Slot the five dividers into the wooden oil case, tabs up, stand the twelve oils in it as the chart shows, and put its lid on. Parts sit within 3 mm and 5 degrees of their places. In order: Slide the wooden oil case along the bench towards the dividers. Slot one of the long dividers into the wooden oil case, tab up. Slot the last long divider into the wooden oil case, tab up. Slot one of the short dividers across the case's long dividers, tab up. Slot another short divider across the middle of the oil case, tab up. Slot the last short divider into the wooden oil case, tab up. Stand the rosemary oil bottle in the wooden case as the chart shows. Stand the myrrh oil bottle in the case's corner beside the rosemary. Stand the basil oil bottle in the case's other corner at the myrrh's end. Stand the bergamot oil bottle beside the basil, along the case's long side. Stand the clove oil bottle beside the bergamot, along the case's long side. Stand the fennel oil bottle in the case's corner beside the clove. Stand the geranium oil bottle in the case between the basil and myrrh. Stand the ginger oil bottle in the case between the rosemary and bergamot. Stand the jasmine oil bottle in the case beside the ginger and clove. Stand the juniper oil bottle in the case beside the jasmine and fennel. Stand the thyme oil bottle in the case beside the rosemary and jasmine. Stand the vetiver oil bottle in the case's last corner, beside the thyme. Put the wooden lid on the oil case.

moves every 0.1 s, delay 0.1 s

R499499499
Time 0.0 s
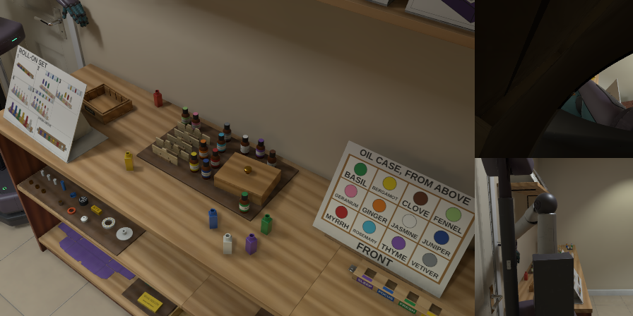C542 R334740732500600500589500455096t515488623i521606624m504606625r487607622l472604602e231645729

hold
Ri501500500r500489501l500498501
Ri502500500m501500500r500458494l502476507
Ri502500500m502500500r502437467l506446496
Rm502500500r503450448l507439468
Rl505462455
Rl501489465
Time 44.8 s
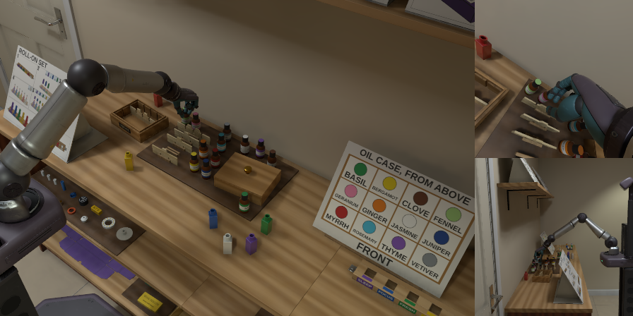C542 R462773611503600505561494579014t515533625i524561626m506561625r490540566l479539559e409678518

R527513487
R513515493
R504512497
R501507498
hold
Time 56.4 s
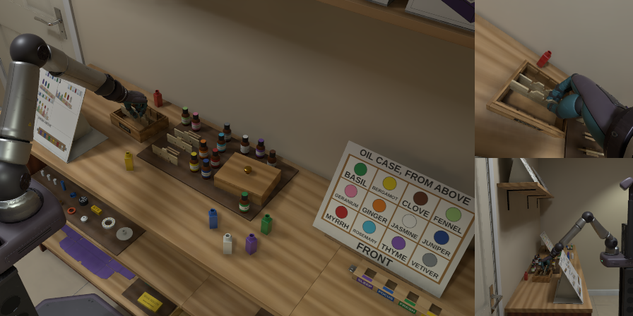C542 R410785624504600503570495571000t515540624i524554626m507555625r490543556l478542550e362672545

R500507499
R500506498
R500506498
R500506498
R500507499
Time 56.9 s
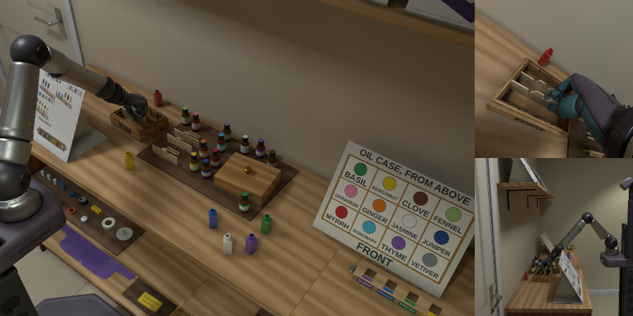C542 R410788624504600504570495571000t515540624i524554626m507555625r490543556l478542550e361674547

R500507499
R500506499
R501505498
R500504498
hold
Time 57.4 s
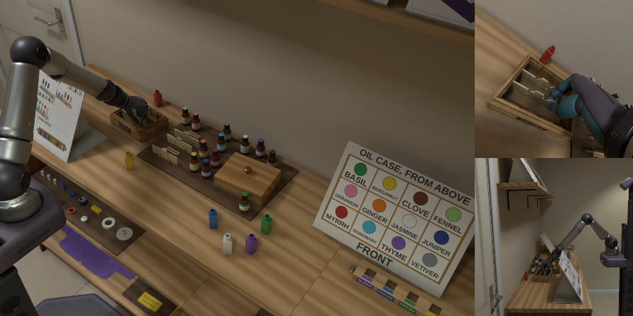C542 R410790624504600504570495571000t515540624i524554626m507555625r490543556l478542550e360676549

R500501499
hold
hold
hold
Rt501509497i499495498m499496498
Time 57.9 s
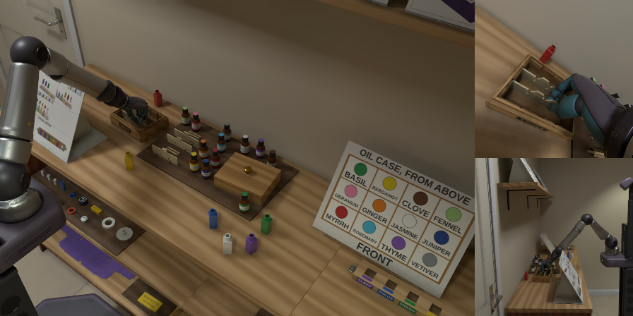C542 R410791624504600504570495571000t515540624i524554626m507555625r490543556l478542550e360676549

R500499499t500503499i499498499m500499499
R500498499t500499500i500501500m500501500
R500496499t500497500i500503500m500503500
R500488498t500495500i500505500m500505500
R501478496t500494500i500507500m500506500r500498503l501498504
R507469488499499499500i500504500m500503500r500498506l501497504
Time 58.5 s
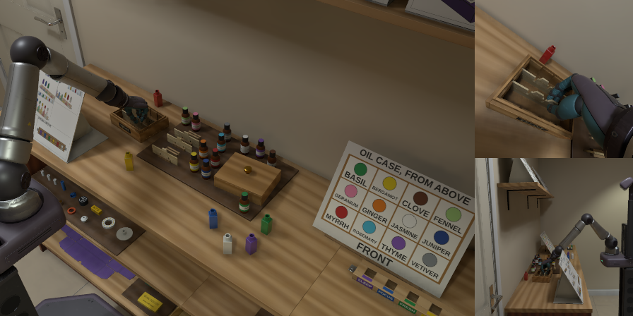C542 R410789624504600503570495571008t515536625i524558626m507559625r490543556l478542551e361674547

R516465477498498498500t500498500r500499504l500499504
R524470464497497497500r500500502l500500502
R531477454497497496500r500500502l500500502
R535484448497496496500
R536487446497496495500r500500502l501500502
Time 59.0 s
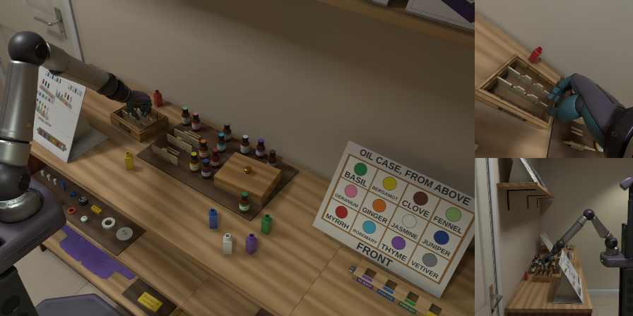C542 R418778613507600501568495574014t515533625i524561626m507561625r490541562l478540556e366664535

R537488445497496495500r500500502
R536488445496496495500r500500502l501500502
R536489445496496496500r500500502l500500502
R535492447496496496500
R531500454497496496500r500499501
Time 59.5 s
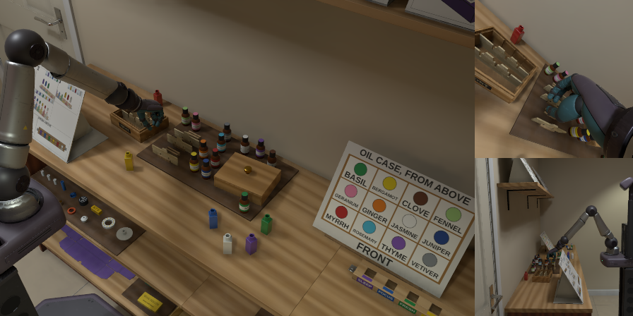C542 R433773591514599496563494578014t515533625i524561626m507561625r490541565l478540559e371658523

R524508463498497497500
R515514476
R507515487499499499500e494509519
R502512495e493509518
R500507498e494507513
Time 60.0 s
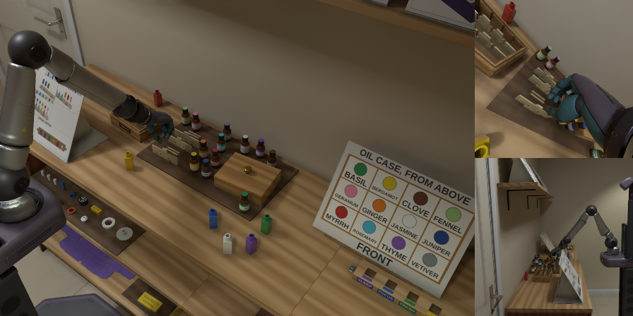C542 R441777579517598494560494580014t515533625i524561626m507561625r490540566l478540559e371660526

Re497504508
hold
R500500499
hold
hold
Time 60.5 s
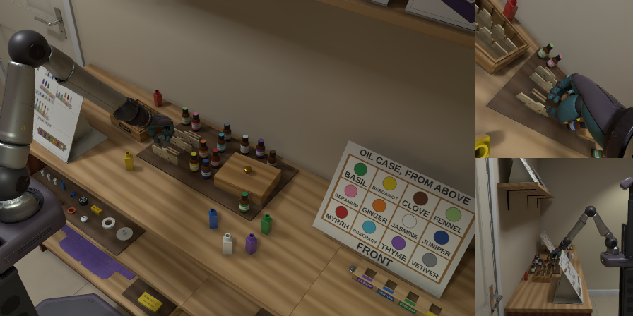C542 R441778579517598494560494580014t515533625i524561626m507561625r490540566l478540559e370660528

hold
R500509499
R501518500
R501527500
R501529500
R500525499
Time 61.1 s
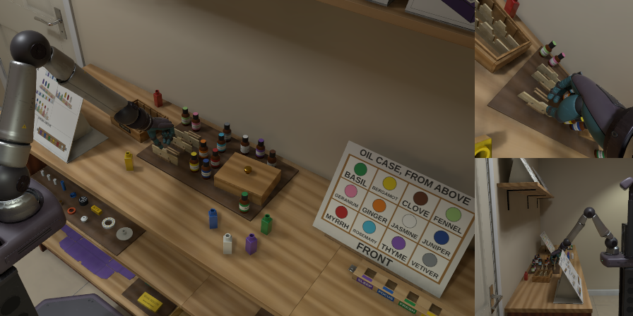C542 R441784579517598494560495580014t515533625i524561626m507561625r490540566l478540559e369666537

R500519499
R500511499
hold
hold
hold
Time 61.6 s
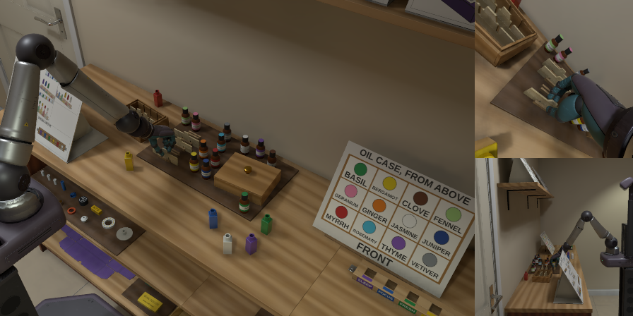C542 R441791579517598494560494580014t515533625i524561626m507561625r490540566l478540559e368671542

hold
Rt500506500i499494500m500495501
hold
Rt500506500i500493500m500495500
Rt500505499i500493499m500493499
R500493499i500496499m500496499
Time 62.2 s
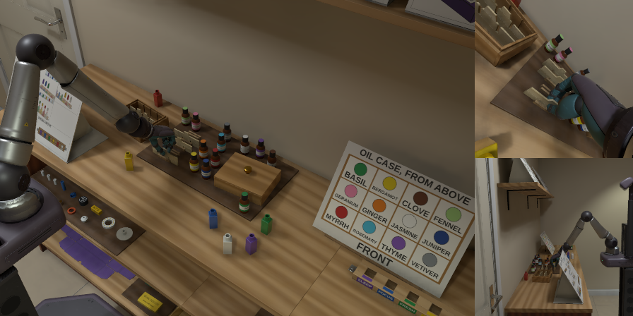C542 R441791579517598494560494580002t515538625i524554626m507555626r490540566l478540559e368671542

R500483499t501505498m500498499
R496473504500496500500t501511496i499497498m499498498r500500497l501500498
R490469513500490501500t501513495i498495497m499496497
R485471523500484500500t501512496m499495497r500500497l501500497e519478462
R482478530501479500500i498494498r500500497e522486468
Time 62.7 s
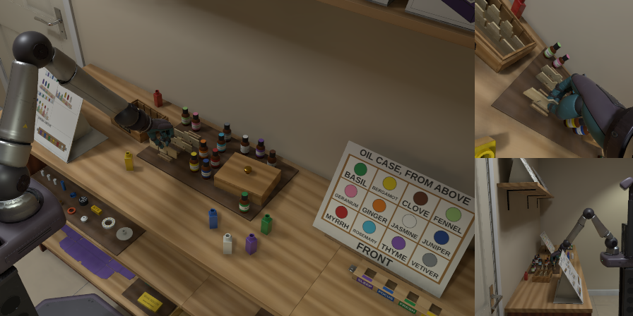C542 R439782583517598495553495585000t515540624i524554625m506555625r490540563l479540557e371663531

R479484534501476500500l501500498e523493477
R478489534501475500500r500500497l500500498e523498484
R479491534501475500500
R479492533500475500500r500501497l500500498
R479493532500475500500
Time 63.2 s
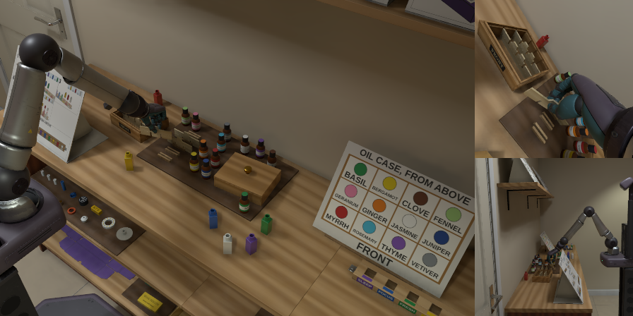C542 R431777597518598502521494597000t515540624i523554625m506555625r490540559l479540554e378662525

R478492532500475500500r500501498l500501498
R479493531500475500500
R479493531500475500500
R480492532500475500500r500501499l500501499
R480492532500475501500
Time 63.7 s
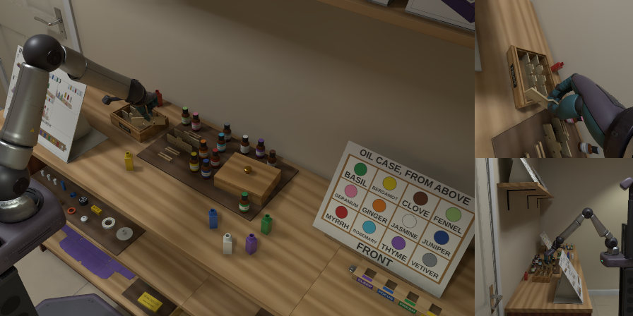C542 R422774611517598508486494599000t515540624i523554625m506555625r490541557l478541552e378665531

R480492533500475501500
R479493532500475500500r500501499
R479492533501475500500
R479492533501475500500
R479492534501475500500
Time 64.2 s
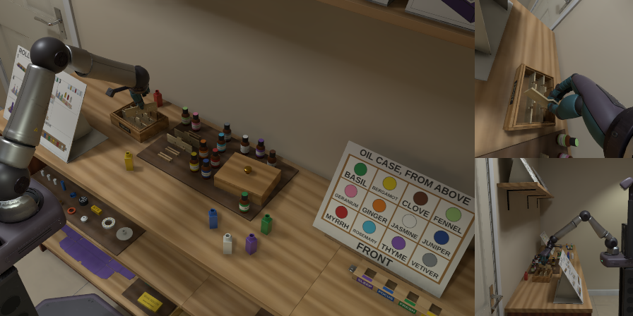C542 R414771626513598513453494588000t515540624i523554625m506555625r490542556l478542551e379672538

R479492534500475500500
R480497532500477500500e509529522
R482505528500480500500
R486512521500485501500
R492515512
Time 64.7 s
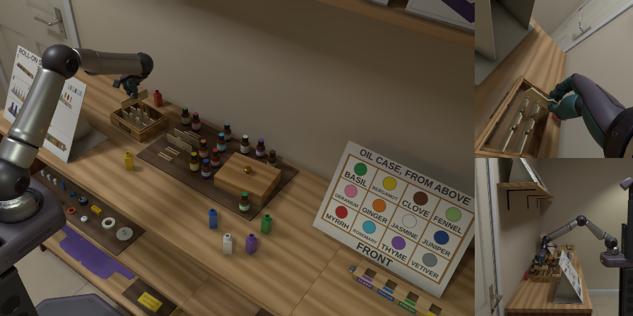C542 R406772639508598516428495569000t515540624i523554625m506555625r490542556l478542551e382683547

R496514505
R499510501501499500500
hold
hold
hold
